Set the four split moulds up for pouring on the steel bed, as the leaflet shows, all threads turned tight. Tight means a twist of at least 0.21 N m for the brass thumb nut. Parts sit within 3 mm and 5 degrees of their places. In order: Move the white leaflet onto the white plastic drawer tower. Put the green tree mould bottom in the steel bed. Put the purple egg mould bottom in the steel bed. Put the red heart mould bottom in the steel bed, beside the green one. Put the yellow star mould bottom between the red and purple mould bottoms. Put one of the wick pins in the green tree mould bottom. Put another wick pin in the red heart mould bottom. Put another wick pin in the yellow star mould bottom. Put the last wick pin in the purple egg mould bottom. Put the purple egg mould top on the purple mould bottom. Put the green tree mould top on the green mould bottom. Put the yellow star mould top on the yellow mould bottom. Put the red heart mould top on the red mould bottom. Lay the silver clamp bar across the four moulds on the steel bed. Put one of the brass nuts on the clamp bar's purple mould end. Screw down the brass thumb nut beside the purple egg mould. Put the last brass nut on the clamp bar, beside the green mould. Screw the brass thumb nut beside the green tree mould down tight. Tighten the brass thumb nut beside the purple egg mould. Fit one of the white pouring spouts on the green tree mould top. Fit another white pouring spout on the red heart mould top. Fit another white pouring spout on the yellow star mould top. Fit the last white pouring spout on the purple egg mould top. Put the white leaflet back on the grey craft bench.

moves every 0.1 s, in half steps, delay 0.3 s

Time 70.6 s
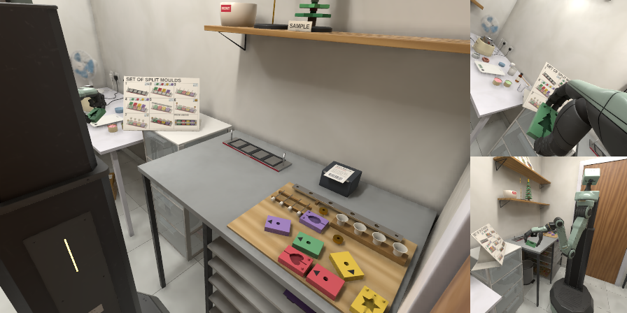C530 R349602518511592537527461588071t519511649i530601650m508601650r486552567e350636431

B479500499
Rt502519498i500490499 B488500500
B496500499
B500500497
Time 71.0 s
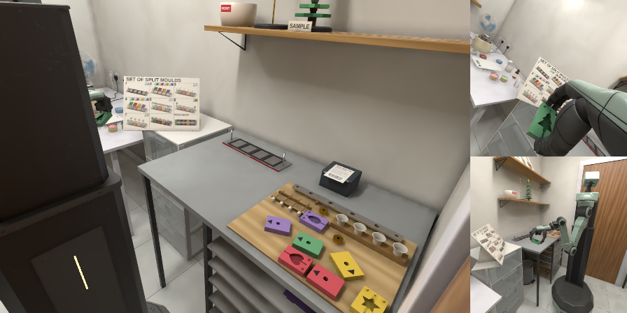C530 R360602508511592537527461588071t519511649i530601650m508601650r486552567e362636420

B500500492
B500500486
B500500480
B500500476
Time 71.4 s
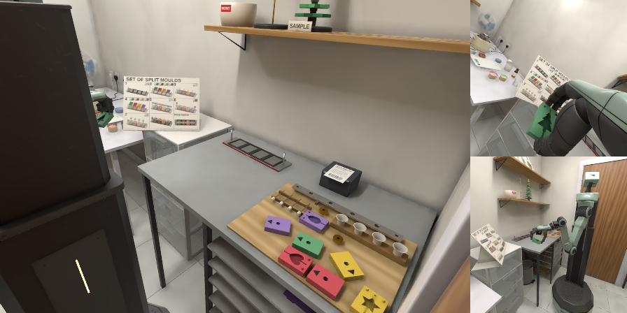C530 R362602507511592537528462588070t519511648i531600650m508601650r486552567e364636418

R501500502 B500500471
B500500466
B500500461
B500500457
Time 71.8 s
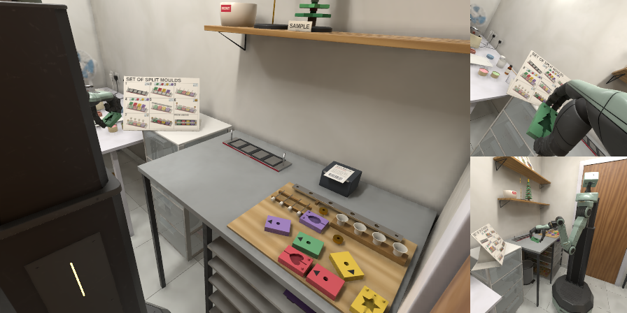C530 R371602508514592536533462586070t519511648i531600650m508601650r486552567e367636419

B500500453
B500500449
B500500446
B500500443
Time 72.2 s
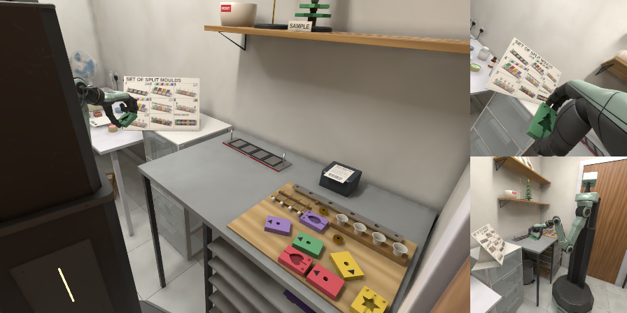C530 R388602509518592534544462581070t519511648i531600650m508601650r486552567e373636422

B500500440
B500500437
B500500434
B500500433
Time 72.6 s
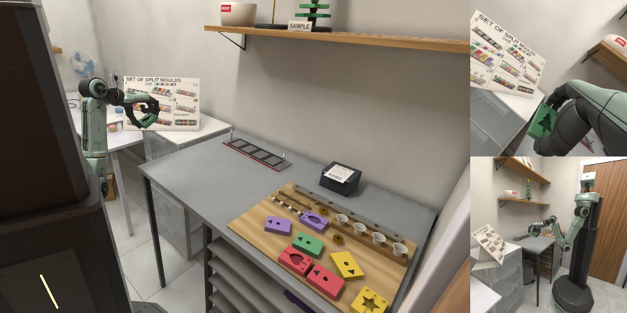C530 R412602508523592530557462573070t519511648i531600650m508601650r486552567e382636424

R501498498 B500500432
B500500431
B500500430
R500500500 B500500430
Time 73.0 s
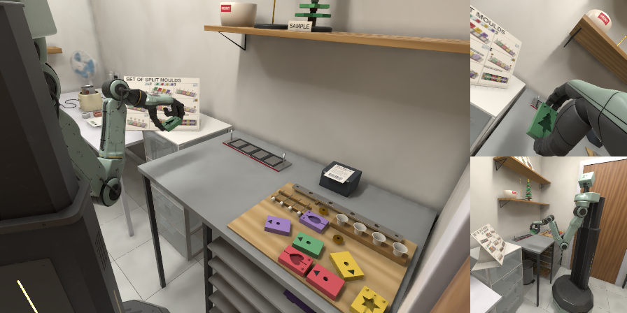C530 R439602500529592525570462560070t519511648i531600650m508601650r486552567e392636424

B500500430
B500500431
B500500432
B500500433
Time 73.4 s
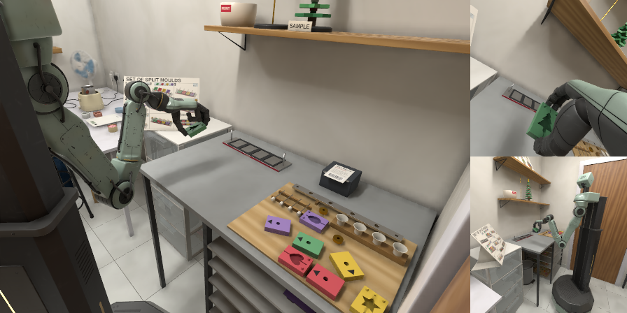C530 R466602487534592518581462544070t519511648i531600650m508601650r486552567e404636422

B500500435
B500500438
B500500440
B500500443
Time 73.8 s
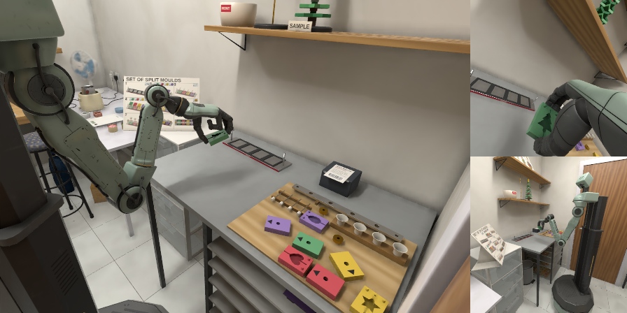C530 R489602469537592511589462526070t519511648i531600650m508601650r486552567e415636418

B500500446
B500500450
B500500453
B500500458
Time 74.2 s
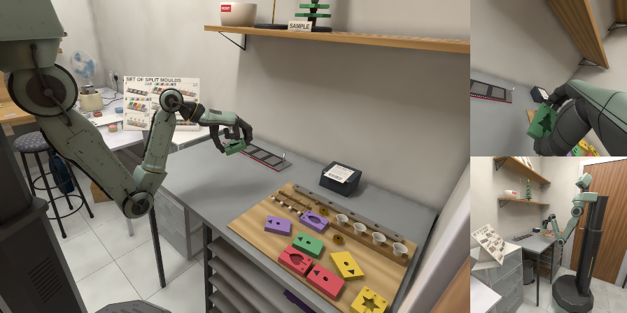C530 R505602449538592504592462510070t519511648i531600650m508601650r486552567e423636413

B500500462
B500500467
R499500502 B500500471
B500500476
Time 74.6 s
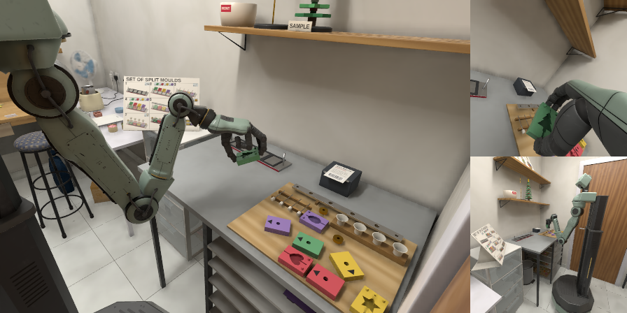C530 R514602432538592499592462497070t519511648i531600650m508601650r486552567e429636407

B500500482
B500500487
B500500492
Rt503519499i498490500m500491498
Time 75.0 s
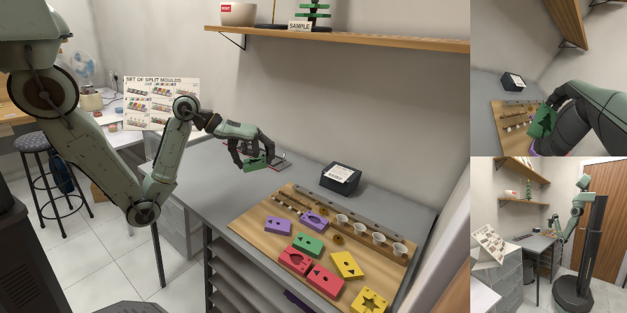C530 R519602422538592496592462489070t519511648i531600650m508601650r486552567e432636404

hold
hold
R499504520501496502500
R497512544501492504500t500520499
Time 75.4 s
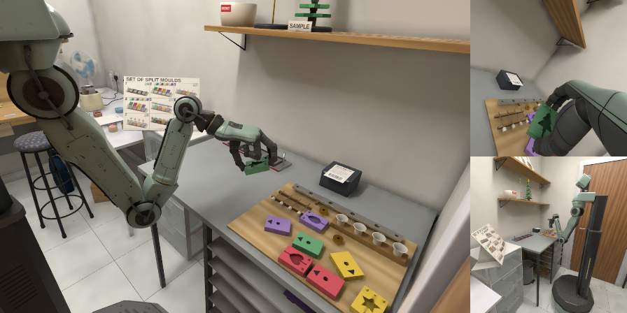C530 R520602419538592495591462487070t521511649i530601650m509601650r486552567e433636403

R495518568500486504500
R494522588500482506500
R493526603503480508500
R494530613503478508500
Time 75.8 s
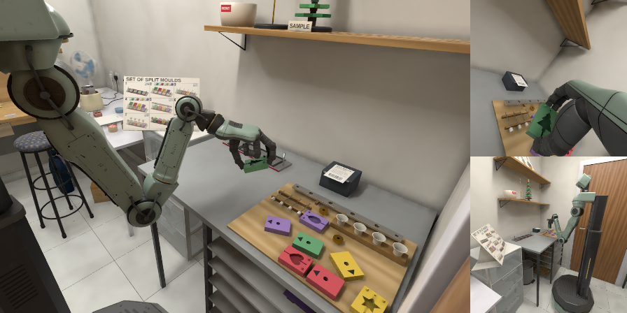C530 R520604426537593497593463491070t521511649i530600650m508600649r486552567e433636404

R494532617502476510500
R492532618502476510500
R493532615501476508500t499520498i500490499
R491532616501476508500
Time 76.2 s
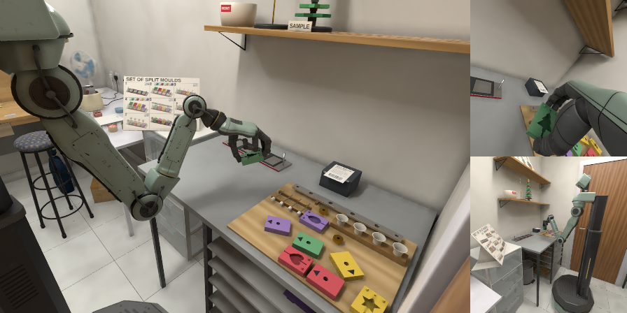C530 R518610449531595502595469506070t521511649i530600650m508600649r486552567e432635410

R492530618501476508500
R494532617501476508500
R495532619499476509500
R493530620499476509500
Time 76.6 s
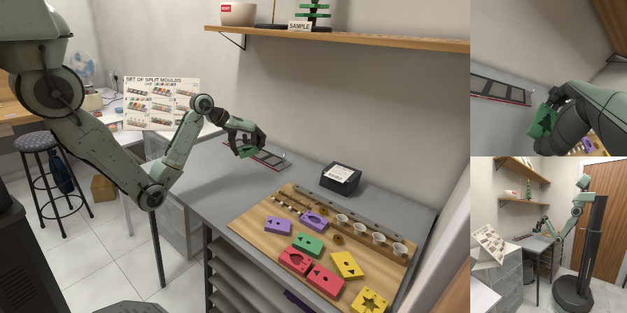C530 R516618475523597506594476523070t519511649i531600650m509600649r486552567e433632417

R492530618501476508500
R494532617501476508500
R494532617499476509500
R495530619499476509500
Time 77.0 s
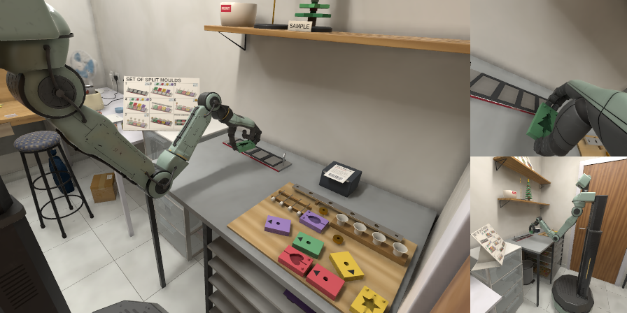C530 R514625502515599508590483540070t519511649i531600650m509601649r486552567e436627428

R494528613498478507500
R492528607499480504500t502520499i499491500
R495528596499482504500
R496526582499484504500
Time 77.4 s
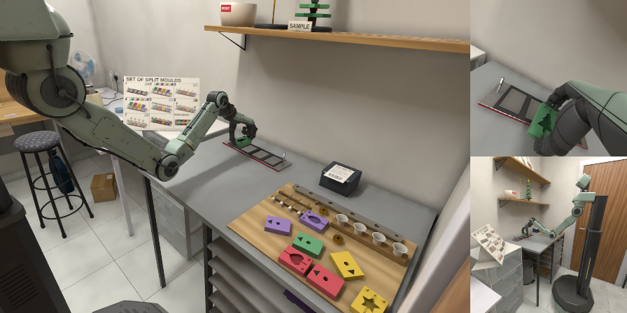C530 R513632527507600507583491555070t519511649i531600650m509601649r486552567e440618439

R497520561501488504500
R500518540501492502500
R501514521
R500510506502498499500
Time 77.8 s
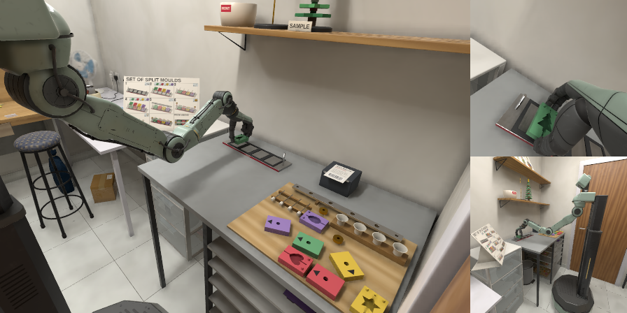C530 R511638547502600505575496566070t520511649i531601650m509601649r486552567e444607451

R500506500
hold
R502500499502500499500
hold
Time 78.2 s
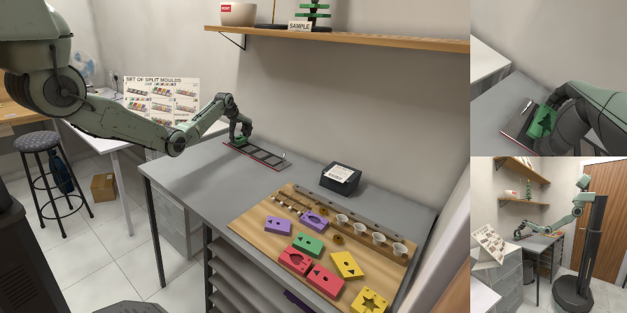C530 R511641551501600505573496568070t520511649i531601650m509601649r486552567e445603454

hold
hold
R499504498501500502500
R497510499
R498510501501498502500
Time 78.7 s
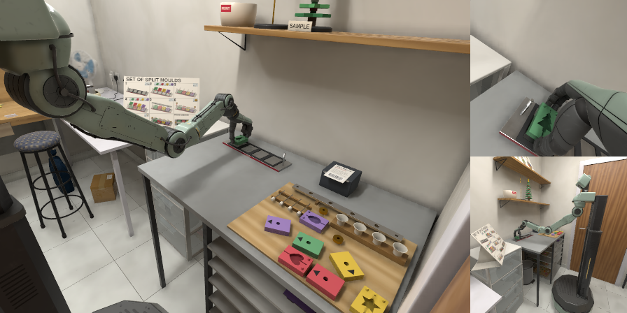C530 R511642551501600506573495568070t520511649i531601650m509601649r486552567e445603454

R498506501
R501502497
R500502494
R501502496497500499500
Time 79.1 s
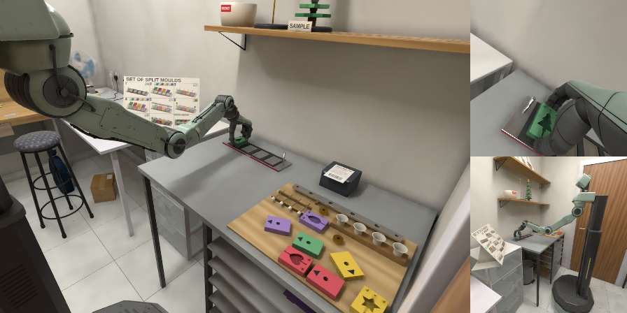C530 R511643551500600506573496569070t520511649i531601650m509601649r486552567e445604453

R500504500496500499500
R499504504494500500500
R499504504496500499500
R501502502497500499500
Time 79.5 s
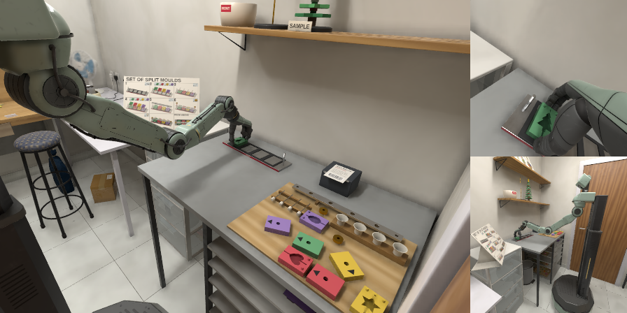C530 R510644551500600505573497569070t520511649i531601650m509601649r486552567e445604453

R500502500
hold
hold
Rt500510500i500495500m500496500
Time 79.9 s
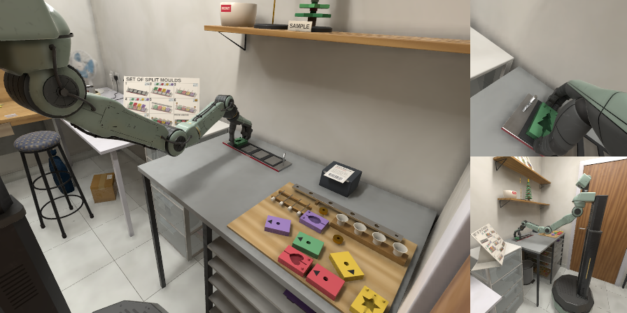C530 R511645551500600502573498569070t520511649i531601650m509601649r486552567e445602455

Rt500499500i500500501m500500501
R500500500i500501500m500501500
hold
Rt500501500i500501499m500501499
R500496500t500499500i500502500m500502500
R500484500t500498500i500503500m500503500
R500470500t500498500i500502500
R500468500m500501500
R500474500r500498505
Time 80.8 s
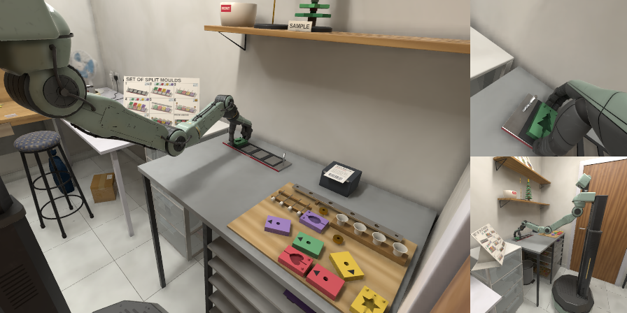C530 R510644551500600502573499569075t520508649i531603650m509603649r486552567e445602455

R500482500r500499506
R501488502r500499506
Rr500499506
Rm499501501r500499506
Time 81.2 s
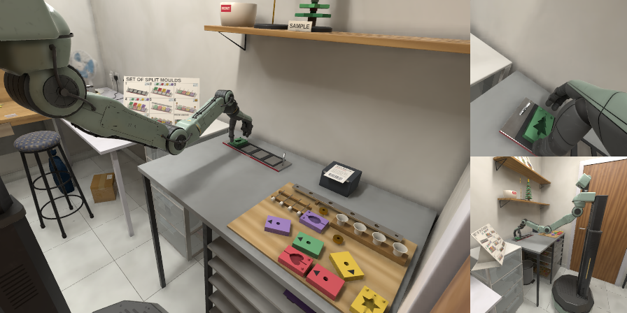C530 R510639551500600502573498569079t520507649i531605650m509605649r486551568e446601455

Rr500499505
hold
Rr500499501 B500500499
R494500502 B500500497
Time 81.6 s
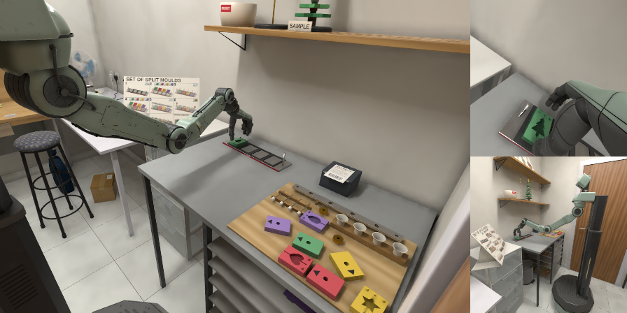C530 R511637551500600502573498569079t520507649i531605650m509605649r486549577e446600456

R491500505 B500500494
R488500509500498500500 B500500491
R485500510 B500500487
R477500513500496500500 B500500484
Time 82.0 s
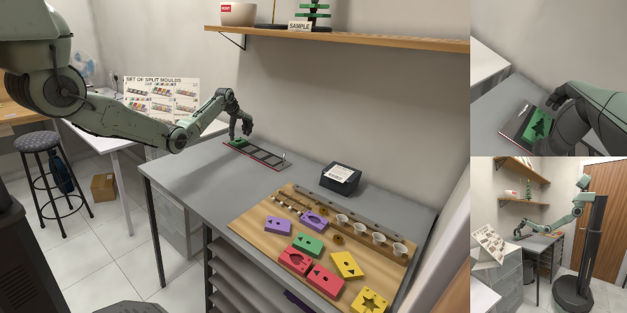C530 R511637551500600502573498569079t520507649i531605650m508606650r486548580e446600456

R472500517500494500500 B500500481
R464498523500494500500 B500500480
R460498528500494500500 B500500479
R455500531500494500500 B500500479
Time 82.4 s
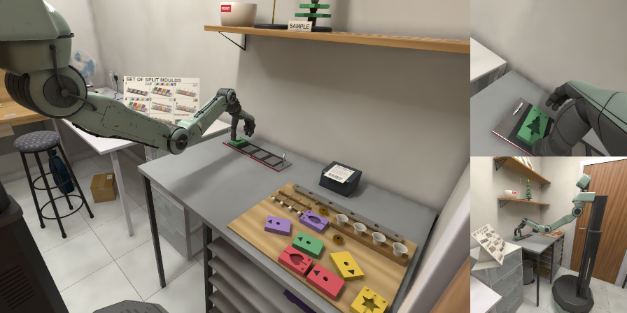C530 R514637549501600502574498567079t520507649i531605650m508606650r486548580e448600455

R454500533500492500500 B500500479
R453500532500492500500 B500500481
R454500532501492502500 B500500483
R455500530501492502500 B500500485
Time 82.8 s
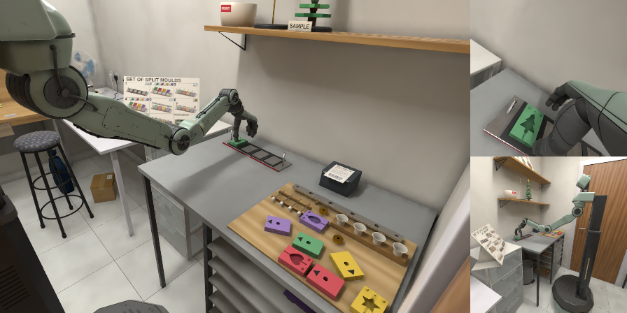C530 R516637547501600502575498566079t520507649i531605650m508606650r486548580e449600454

R461500528500494500500 B500500488
R467500523500496500500 B500500493
R471500519500496500500 B500500497
R477500516500496500500
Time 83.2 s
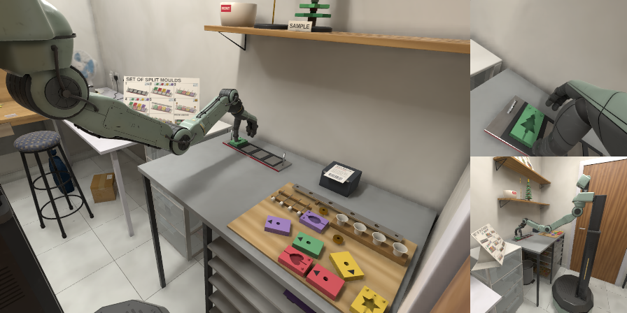C530 R516637548500600502575499567079t520507649i531605650m508606650r486548580e450600453

R484500512
R488498507500498500500
R493500504
hold
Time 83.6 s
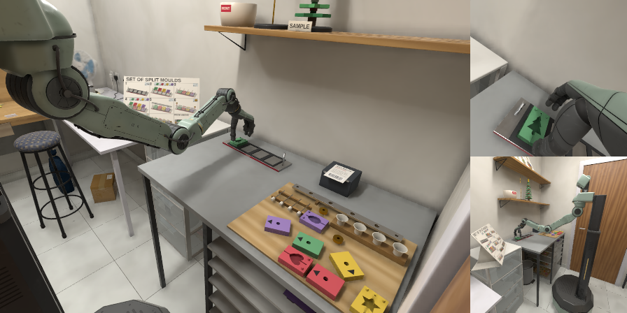C530 R512637550500600502574499568079t520507649i531605650m508606650r486548580e448600454

hold
hold
R509498479t500501500i500498500m500498500
R518498455t500505500i500495500m500494500
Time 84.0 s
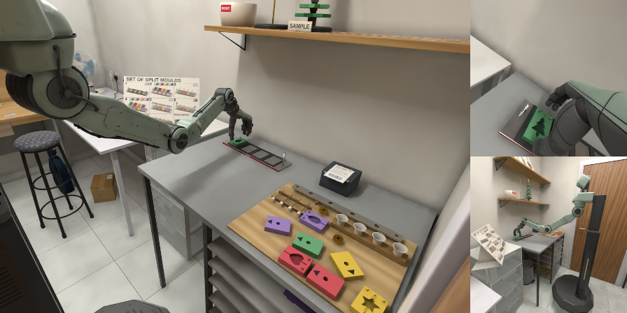C530 R510637551500600502573499568079t520507649i531605650m508606650r486548580e447600455

R528498428500498500500t500508500m500491500
R538494409t499509500i500495500m500495500
R543494394t499503500i500495500m500495500
R547496385t500503500
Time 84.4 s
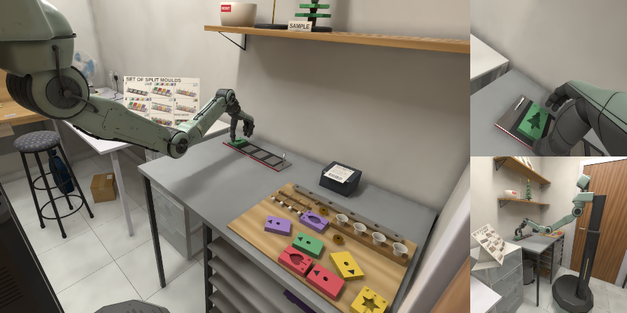C530 R513637545501600502573498569073t520509649i531601650m508602650r486548580e448603452

R548496383498498501500i500499500
R550494382t501508499i500497500m500495499r500500498
R550494382498498501500t500501500i500499500m501500500r501500500
R550494382498498501500r500500501
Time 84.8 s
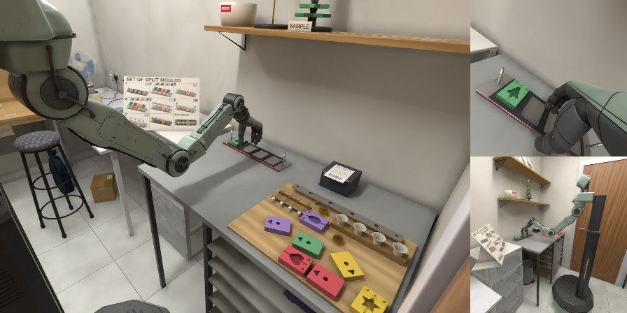C530 R522636521501600502572498569061t519515649i531596650m508596650r486548580e450613439

R549494380498498501500m500502500r500500501
R548494383498498501500
R548496383
R550494382498498501500
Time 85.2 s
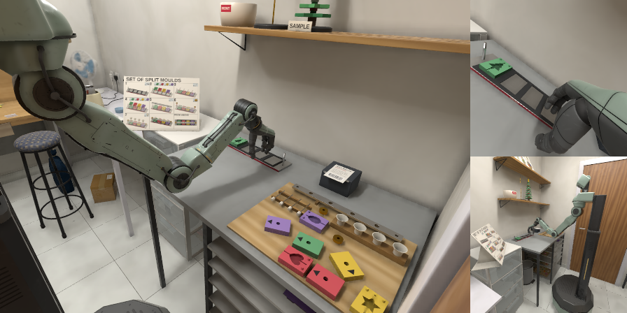C530 R533634496501600502571497570058t520518649i531595650m509595650r487548580e454619425

R550494382
R548494383
R548496383498498501500
R548494383
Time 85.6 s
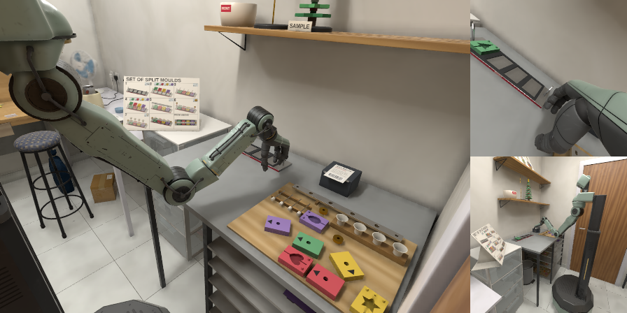C530 R543633470501600502570498572059t520517649i531595650m508595650r487548580e459621413

R548494383
R548494383500498500500
R548494383
R545494386
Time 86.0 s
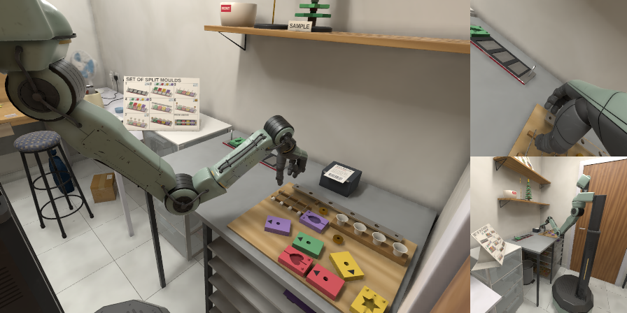C530 R554632444501600502569498572059t520517649i531595650m508595650r487548580e465621401

R542498397
R537502412499498498500
R525506435
R516510459
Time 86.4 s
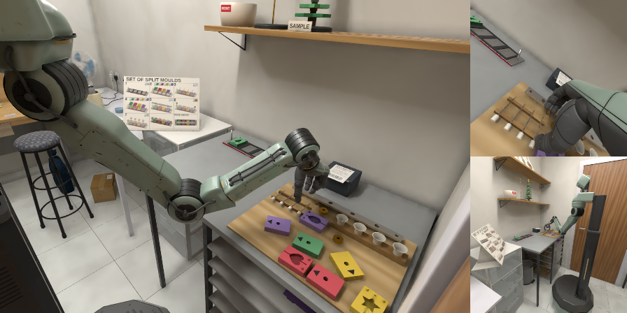C530 R564631418501600502568498573059t520517649i531595650m508595650r487548580e471617389

R509512479
R503510494
hold
hold
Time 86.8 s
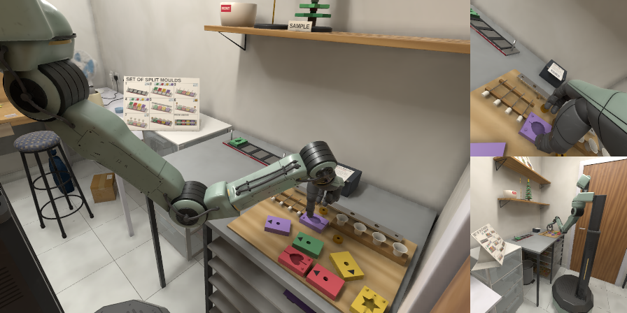C530 R569633406501600502568498574059t520517649i531595650m508595650r487548580e475614382

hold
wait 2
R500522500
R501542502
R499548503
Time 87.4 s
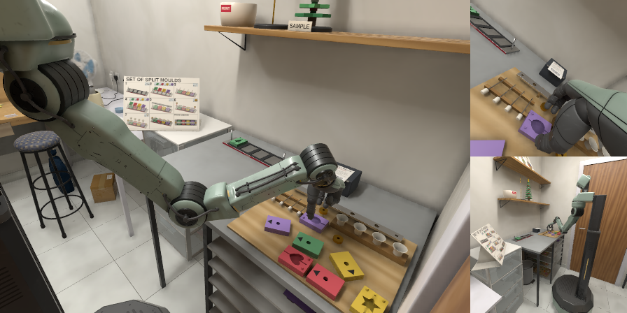C530 R570634405501600502568498574059t520517649i531595650m508595650r487548580e474614381

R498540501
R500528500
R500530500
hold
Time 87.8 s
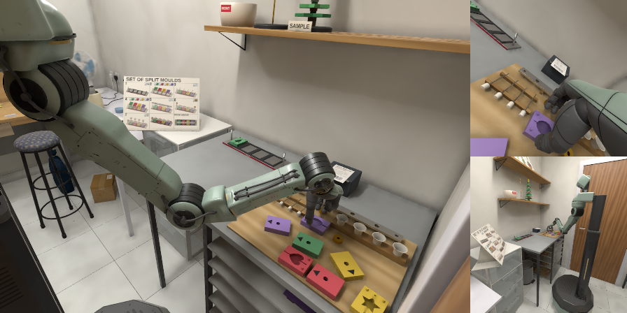C530 R570641405501600502568498574059t520517649i531595650m508595650r487548580e472616382

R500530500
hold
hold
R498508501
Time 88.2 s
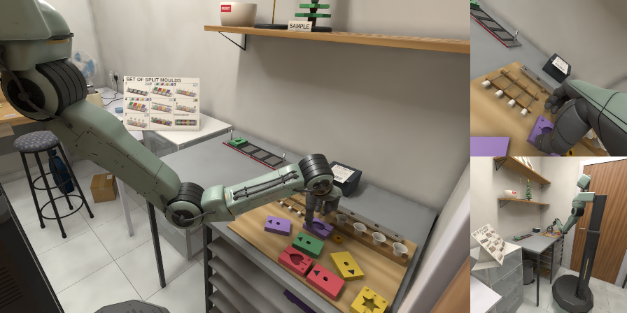C530 R570641405501600500568499574059t520517649i531595650m508595650r487548580e473615382

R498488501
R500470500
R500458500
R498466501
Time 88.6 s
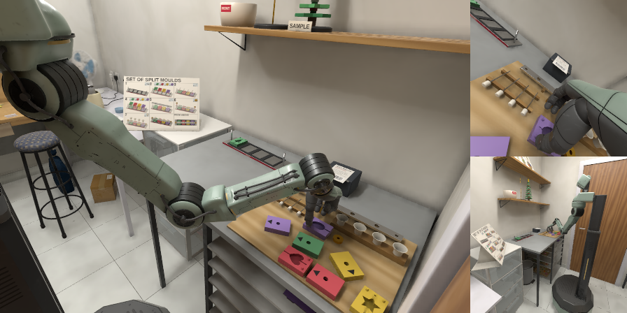C530 R569641405500600500568500574059t519517649i531595650m508595650r487548580e473615382

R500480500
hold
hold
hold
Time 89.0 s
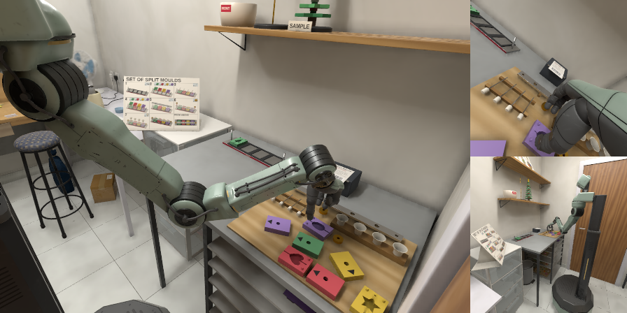C530 R569634406501600501568498574059t519517649i531595650m508595650r487548580e474614382

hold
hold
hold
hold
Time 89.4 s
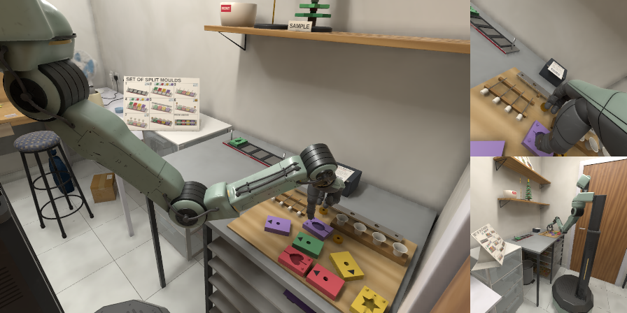C530 R570634405501600502568498574059t519517649i531595650m508595650r487548580e474614382

R499492487500508500500
R498486473498514501500
R497492471498514501500
R497502479500510500500
R497510488500506500500
R500510496
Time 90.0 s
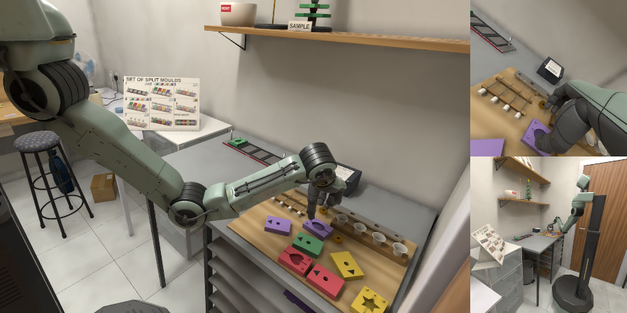C530 R570632403501600501572498570059t519517649i531595650m508595650r487548580e474614381

R500506500
hold
hold
hold
